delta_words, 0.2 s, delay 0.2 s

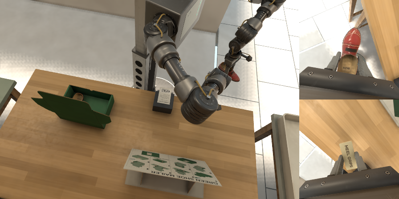R 335 982 469, 7 100 -6, -67 0 -75, 34. L 555 991 747, 14 98 -15, -73 0 -69, 50. Base. Camera 1144, 4 88 47, 100 -5 0

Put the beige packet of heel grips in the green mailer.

R left 1 close 2 L away 1 tipaway 0 close 9 B376492580
